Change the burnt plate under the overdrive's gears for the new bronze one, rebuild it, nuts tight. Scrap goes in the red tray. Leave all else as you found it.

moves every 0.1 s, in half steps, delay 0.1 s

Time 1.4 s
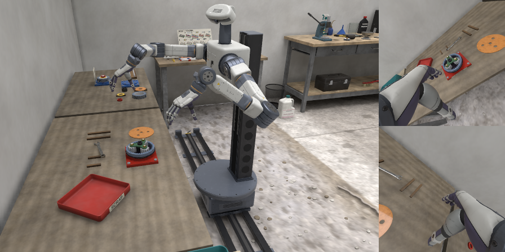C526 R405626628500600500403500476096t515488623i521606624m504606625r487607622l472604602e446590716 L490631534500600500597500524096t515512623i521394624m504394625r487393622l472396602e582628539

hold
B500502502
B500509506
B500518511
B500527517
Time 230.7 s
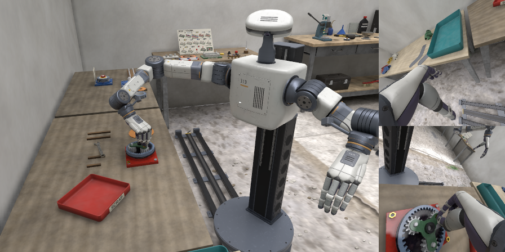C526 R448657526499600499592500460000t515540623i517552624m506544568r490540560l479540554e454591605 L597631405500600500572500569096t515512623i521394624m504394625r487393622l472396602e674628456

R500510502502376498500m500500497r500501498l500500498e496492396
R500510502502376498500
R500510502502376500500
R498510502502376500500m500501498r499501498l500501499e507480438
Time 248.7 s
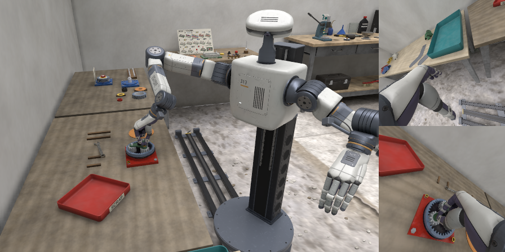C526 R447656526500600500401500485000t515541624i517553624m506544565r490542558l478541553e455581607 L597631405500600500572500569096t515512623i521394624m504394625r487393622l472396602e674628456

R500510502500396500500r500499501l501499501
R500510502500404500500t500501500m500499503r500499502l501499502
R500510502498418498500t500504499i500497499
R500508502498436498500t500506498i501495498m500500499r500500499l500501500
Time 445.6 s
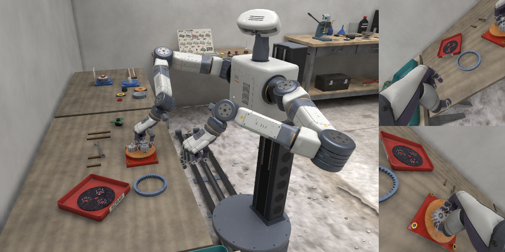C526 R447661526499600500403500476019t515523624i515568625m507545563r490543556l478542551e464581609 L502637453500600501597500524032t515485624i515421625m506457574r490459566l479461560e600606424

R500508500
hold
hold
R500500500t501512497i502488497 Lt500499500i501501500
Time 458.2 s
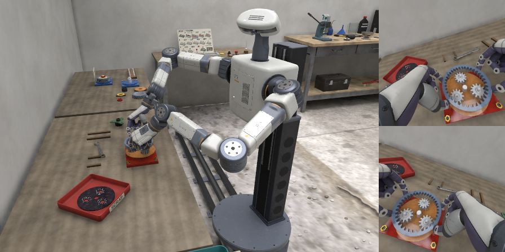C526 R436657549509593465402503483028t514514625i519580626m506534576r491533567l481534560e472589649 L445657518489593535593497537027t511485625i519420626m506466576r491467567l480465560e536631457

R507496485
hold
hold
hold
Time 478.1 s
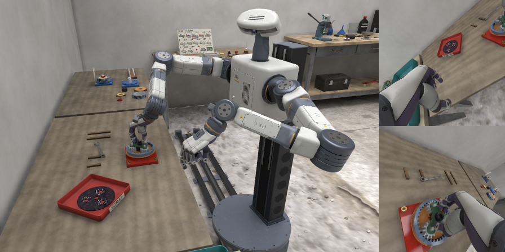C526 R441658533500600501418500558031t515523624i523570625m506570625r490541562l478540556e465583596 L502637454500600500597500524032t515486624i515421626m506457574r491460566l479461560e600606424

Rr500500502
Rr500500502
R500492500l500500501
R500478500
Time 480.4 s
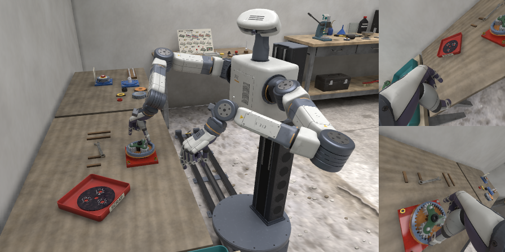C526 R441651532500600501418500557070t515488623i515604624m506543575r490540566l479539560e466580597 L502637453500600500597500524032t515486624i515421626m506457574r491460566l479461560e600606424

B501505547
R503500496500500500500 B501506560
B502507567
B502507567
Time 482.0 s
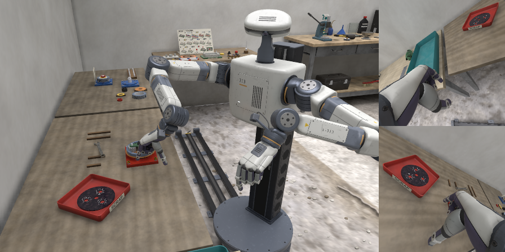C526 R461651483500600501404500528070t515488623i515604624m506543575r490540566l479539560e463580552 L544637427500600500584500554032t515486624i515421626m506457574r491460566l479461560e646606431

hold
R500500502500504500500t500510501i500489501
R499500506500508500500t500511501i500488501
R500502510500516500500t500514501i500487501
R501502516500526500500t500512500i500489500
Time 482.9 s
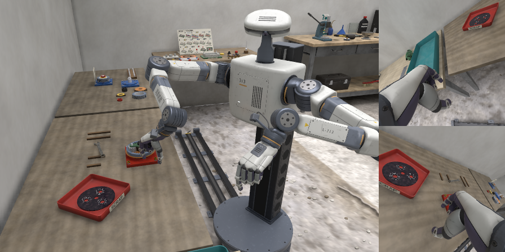C526 R461652487500600500414500551036t515511625i515581626m506543575r490540566l479539560e464580551 L544637427500600500584500554032t515486624i515421626m506457574r491460566l479461560e646606431

R498502534500556500500t500509500i500487500e505488497
R498504536500556500500t500509500i500494500e502492498
R500504536500556500500i500496500e502490500
R500504536500556500500t501506499i501490498m500500499r500500499l500500499
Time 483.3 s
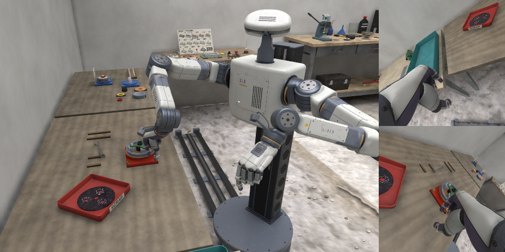C526 R460652494500600500439500579018t515523625i515568626m506543574r490540566l479539560e465577550 L544637427500600500584500554032t515486624i515421626m506457574r491460566l479461560e646606431

R500504536502558500500t500504500i500497500m500501500r499500500l501500500
R498504536502556498500t501507498i501493498m500500499r500500499
R498504536500556498500t501515496i502488496m500500497r500500497l501501498
R498504536500556500500t499500500i499502500m500500501r500500501l500501500
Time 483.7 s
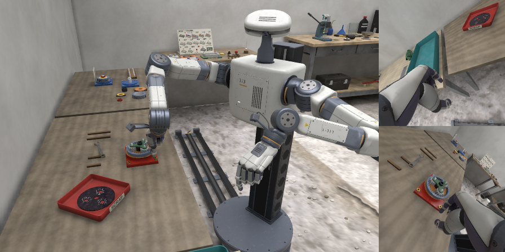C526 R460653501500600500474500597008t516530624i516562625m506544574r490540566l479539559e464578552 L544637427500600500584500554032t515486624i515421626m506457574r491460566l479461560e646606431

R500504536500558500500r500500501l500500501
R500504536500556500500m500500502
R498504536500556500500
R498506536500556500500e483504538
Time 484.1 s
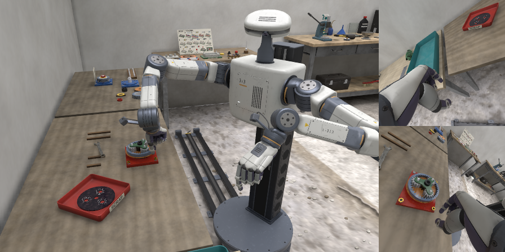C526 R460654509500600500513500599008t515531624i515563625m506544575r490540566l479539560e460580558 L544637427500600500584500554032t515486624i515421626m506457574r491460566l479461560e646606431

R498512534500556500500
R500516535500554500500
R501526529500544500500
R499532520500530500500
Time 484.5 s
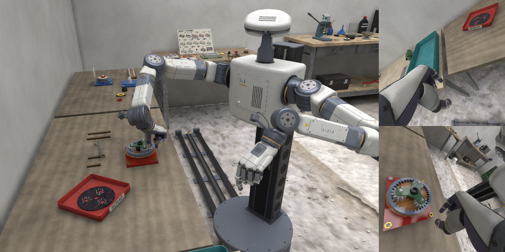C526 R460656516500600500549500587009t515530624i515563625m506544575r490540566l479539560e457581567 L544637427500600500584500554032t515486624i515421626m506457574r491460566l479461560e646606431

R498536510500516500500
R499534504
R500528500
R500524500
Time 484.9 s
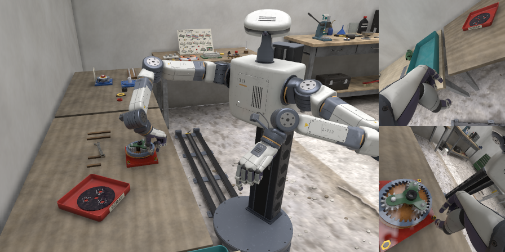C526 R460663518500600500562500579009t515530624i515563625m506544575r490540566l479539560e456585570 L544637427500600500584500554032t515486624i515421626m506457574r491460566l479461560e646606431

R500516500
R500510500
hold
R500502500
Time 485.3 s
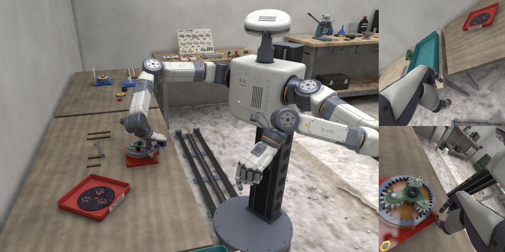C526 R460666518500600500561500579009t515530624i515563625m506544575r490540566l479539560e456587569 L544637427500600500584500554032t515486624i515421626m506457574r491460566l479461560e646606431

hold
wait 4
R502508498500506498500
R502514498500514498500
R500518498500518500500
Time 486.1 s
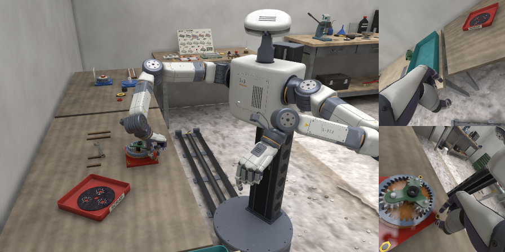C526 R460667518500600500563500577009t515530624i515563625m506544575r490540566l479539560e456588569 L544637427500600500584500554032t515486624i515421626m506457574r491460566l479461560e646606431

R500516500500518500500
R500512500
hold
R500500500
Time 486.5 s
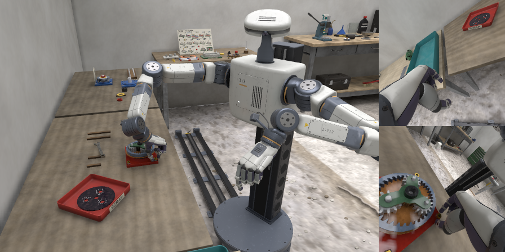C526 R460670518500600500570499571009t515530624i515563625m506544575r490540566l479539560e455590570 L544637427500600500584500554032t515486624i515421626m506457574r491460566l479461560e646606431

hold
hold
Rt500505500i500497500
hold
Ri500496500
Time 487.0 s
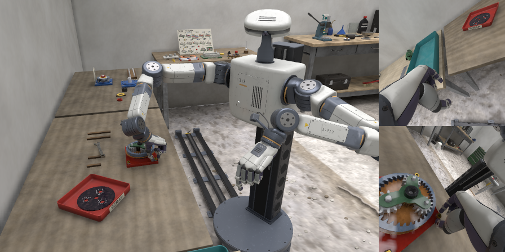C526 R460670518500600500570500571006t515532624i515562625m506543574r490540566l479539560e455590570 L544637427500600500584500554032t515486624i515421626m506457574r491460566l479461560e646606431

Rt500504500i500496500
Rt500499500i500499500
Rt501504499i501497499m500500499r500500499l500500499
Rt501508497i501493497m500500497r500500497l500500497
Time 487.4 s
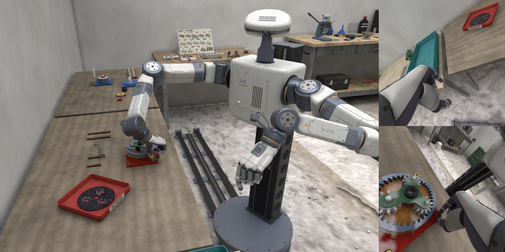C526 R460670518500600500570500571003t515533624i516560625m506543574r490540566l479539560e455590570 L544637427500600500584500554032t515486624i515421626m506457574r491460566l479461560e646606431

Rl501500497
Rt501508498i501493498m500500497r500500497
Rm500500497r500500497l501501497
Rm500500497
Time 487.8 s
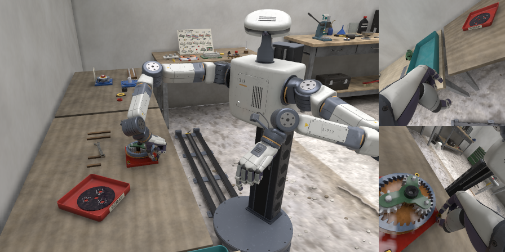C526 R460670518500600500570500571001t515535624i516559625m506544571r490540563l479539557e455590570 L544637427500600500584500554032t515486624i515421626m506457574r491460566l479461560e646606431

Rm500500497r500500497l500500498
R500494500m500500497r500500497l500500498
R500480500
R500456500m500500497r500501498l500501498
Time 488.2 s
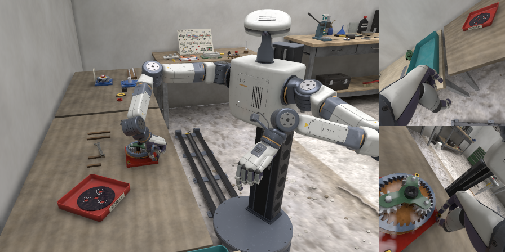C526 R460669518500600500570499571001t515535624i516559625m506544567r490540559l479540553e455590570 L544637427500600500584500554032t515486624i515421626m506457574r491460566l479461560e646606431

R500432500500498502500e502456511
R498426502500476502500m500500497r500501498
R493446505500436500500
R488470508500402498500m500501498r499501499l500501499
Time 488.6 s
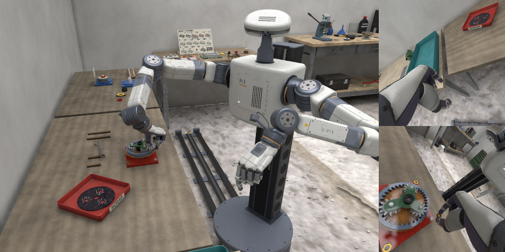C526 R460657518500600500563501578001t515535624i516559625m506544564r490541557l479541552e456583571 L544637427500600500584500554032t515486624i515421626m506457574r491460566l479461560e646606431

R485486507500380500500
R482492509502374500500e506470499
R484496511502372502500r500502499e504466513
R484498511500372500500e501466533
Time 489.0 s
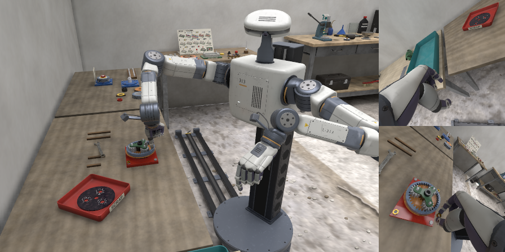C526 R457654520500600500487500599002t515535624i516559625m506545563r490542556l478542551e457578569 L544637427500600500584500554032t515486624i515421626m506457574r491460566l479461560e646606431

R484498509500372500500e495472554
R484498509500372500500e494474572
R484498511500372500500
R484500511500370500500e489510622
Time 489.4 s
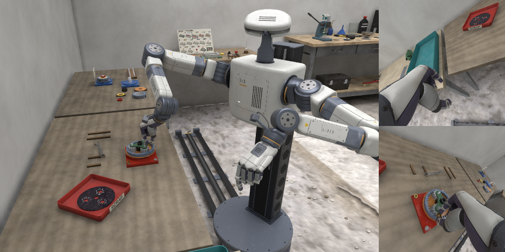C526 R454654522501600500415501553002t515535624i516559625m506545563r490543556l478542551e456572579 L544637427500600500584500554032t515486624i515421626m506457574r491460566l479461560e646606431

R484498509500370500500e491540647
R484498511500374500500e502554657
R484498511498378500500e519540651
R484498511498388502500
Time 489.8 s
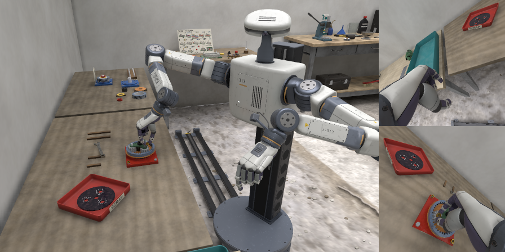C526 R451653524501600501405501469002t515535624i516559625m506545563r490543556l478542551e455577605 L544637427500600500584500554032t515486624i515421626m506457574r491460566l479461560e646606431

R486500508498400502500
R486500508498412500500
R487504506498424498500
R487510504498444500500
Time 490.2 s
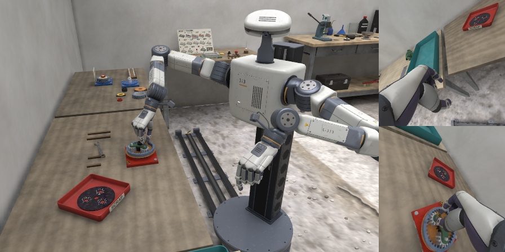C526 R448653526500600501445501417002t515535624i516559625m506545563r490543556l478542551e460581625 L544637427500600500584500554032t515486624i515421626m506457574r491460566l479461560e646606431

R491514503498466500500e504516515
R496512501500484500500
hold
R500500500500500500500
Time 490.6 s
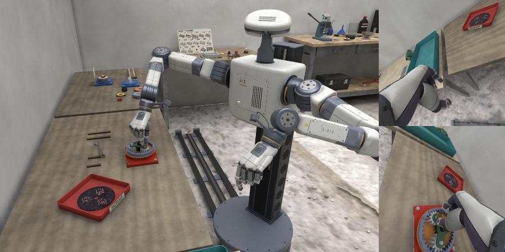C526 R447656526500600500464500407002t515535624i516559625m506545563r490543556l478542551e461584629 L544637427500600500584500554032t515486624i515421626m506457574r491460566l479461560e646606431

hold
R500500500t501508498
R500504500i501492497
R500508500t501509497i501491497e498512498
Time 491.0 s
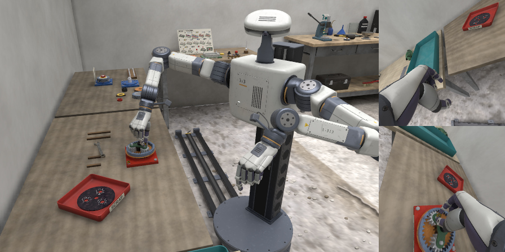C526 R447656526500600500464500407002t515535624i516559625m506545563r490543556l478542551e461584629 L544637427500600500584500554032t515486624i515421626m506457574r491460566l479461560e646606431

R502512500e499514504
R500512500e498514498
R500508500500518500500
R498504500500542500500
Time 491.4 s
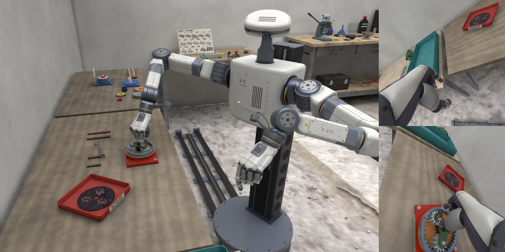C526 R447658526500600500463500407002t515535624i516558625m506545563r490543556l478542551e461586629 L544637427500600500584500554032t515486624i515421626m506457574r491460566l479461560e646606431

R500502498500570500500e489516482
R498502498500590500500e480526460
R498502500500606500500
R498502500500614500500
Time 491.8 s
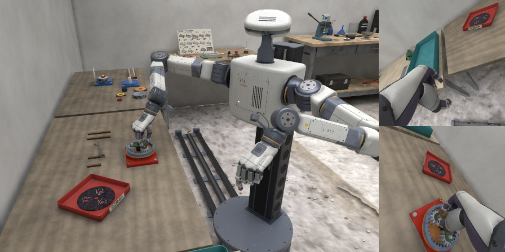C526 R447658526501600500423500436002t514535624i516558625m506545563r490543556l478542551e459589625 L544637427500600500584500554032t515486624i515421626m506457574r491460566l479461560e646606431

R498502500502620500500
R498502500502622500500e475490374
R500502502502624500500
R500500502502622500500e491494389
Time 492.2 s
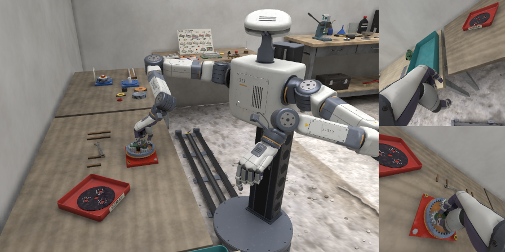C526 R447658526500600499401501512002t514535624i516558625m506545563r490543556l478542551e454590605 L544637427500600500584500554032t515486624i515421626m506457574r491460566l479461560e646606431

R502502502504622499500e500474392 Le500500500
R502502500504622499500e509448398
R502500500502622500500e515448413
R502498500500624500500e512470439
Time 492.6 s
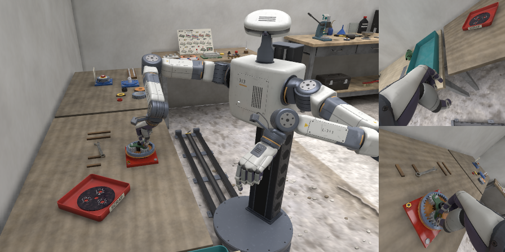C526 R447658527500600500442500582002t515535624i516558625m506545563r490543556l478542551e453585585 L544637427500600500584500554032t515486624i515421626m506457574r491460566l479461560e646606431

R502500500500622500500
R502500500500622498500
R502500500500620498500
R502500500500620500500
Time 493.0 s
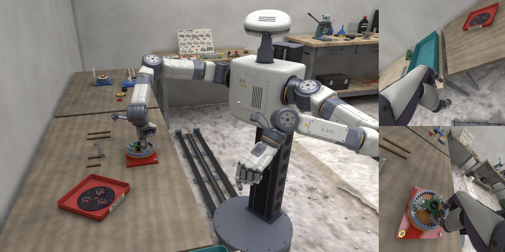C526 R447658527500600500522500598002t515535624i516558625m506545563r490543556l478542551e454583576 L544637427500600500584500554032t515486624i515421626m506457574r491460566l479461560e646606431

R502500500500620500500e493516529
R502500500500620500500
R502498498500622500500
R502500498498620500500
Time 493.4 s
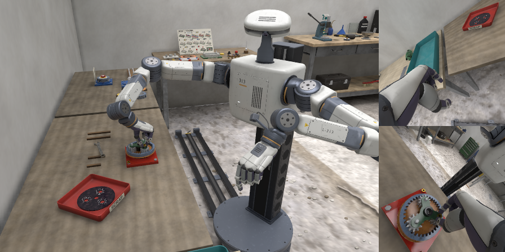C526 R447658527500600501587500550002t515535624i516558625m506545563r490543556l478542551e453587581 L544637427500600500584500554032t515486624i515421626m506457574r491460566l479461560e646606431

R502500498498620500500
R502498500498622500500
R502498498500622500500
R500498498500620500500
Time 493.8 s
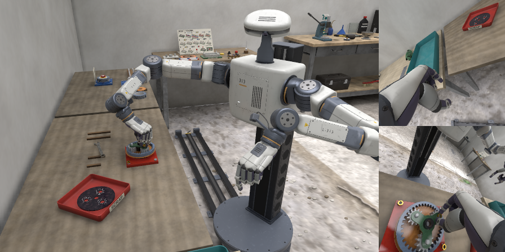C526 R447658527500600500595500470002t515535624i516558625m506545563r490543556l478542551e453589599 L544637427500600500584500554032t515486624i515421626m506457574r491460566l479461560e646606431

R500500498500618500500t502510497i501493498
R500500500498614500500
R500498500498604500500
R500498500498586500500
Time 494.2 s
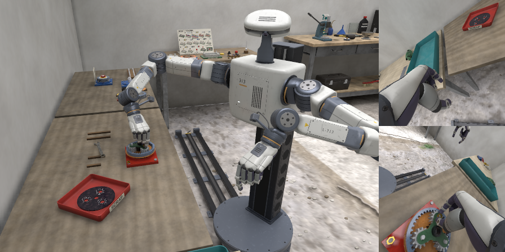C526 R447658527500600501546500411002t515535624i516558625m506545563r490543556l478542551e457588619 L544637427500600500584500554032t515486624i515421626m506457574r491460566l479461560e646606431

R500500498500564500500e515484533
R500498498500534500500
R500498498500512500500
hold
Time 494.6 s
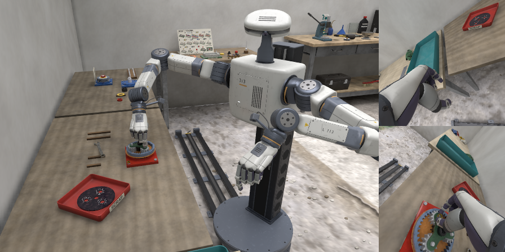C526 R447658527500600500510500401002t515535624i516558625m506545563r490543556l478542551e460586626 L544637427500600500584500554032t515486624i515421626m506457574r491460566l479461560e646606431

hold
R500496500i501493498
R500492500500496500500t501504499i501497499
R498490500500478500500t500499500i500501500
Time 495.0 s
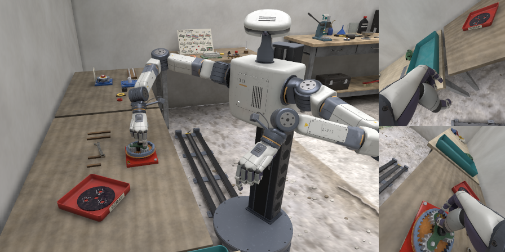C526 R447657527500600500510500401002t515535624i516559625m506545563r490543556l478542551e460586626 L544637427500600500584500554032t515486624i515421626m506457574r491460566l479461560e646606431

R498490498500452502500t500497500i500502500
R498494498500422500500
R500496498500398500500m500500502r500499501l500499501
R500498500500384500500i499502500r500499502
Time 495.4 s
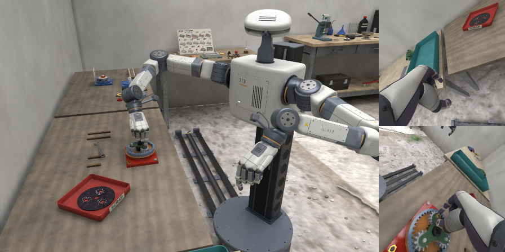C526 R447656526500600500546500411005t515532624i516560625m506545563r490543556l478542551e458587622 L544637427500600500584500554032t515486624i515421626m506457574r491460566l479461560e646606431

R500498498500380500500t500499500m500499507r500498506l501498505
R502498498500378500500m500499504r500499504l501499504
R502498498502376500500i500501500m500499507r500499506l501498504
R500500500502380500500m500500505r500499505l500500504e493494389
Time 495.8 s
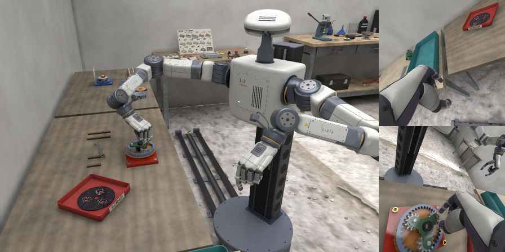C526 R448655526500600499596500473007t515531624i515562625m507544568r490541561l479539555e453589604 L544637427500600500584500554032t515486624i515421626m506457574r491460566l479461560e646606431

R498500502502378500500m500500505
R498500502502378502500l500500502
R500500502502378502500r500500501
R500500502502378502500e510472443
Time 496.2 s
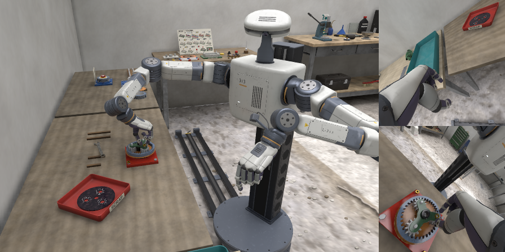C526 R448655526501600499585500553007t515531624i515563625m507543574r490540565l478539559e453589585 L544637427500600500584500554032t515486624i515421626m506457574r491460566l479461560e646606431

R498500500502378502500e513452449
R498500500502376502500e514444466
R500498502502380502500
R500498502500378500500
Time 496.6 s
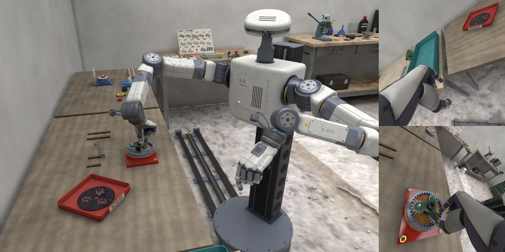C526 R447655526500600500518500598007t515531624i515563625m507543574r490540566l478539559e455581576 L544637427500600500584500554032t515486624i515421626m506457574r491460566l479461560e646606431

R500498502500378500500
R500500502500378500500e502468537
R500500502500380500500e499478555
R500498500500380500500
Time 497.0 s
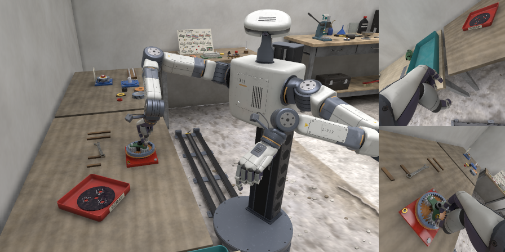C526 R447655527500600500439500579007t515531624i515563625m507543574r490540566l478539559e455576580 L544637427500600500584500554032t515486624i515421626m506457574r491460566l479461560e646606431

R498500500500380500500
R498500500500380500500e498514605
R500500500500378500500e503536626
R500498500498380500500
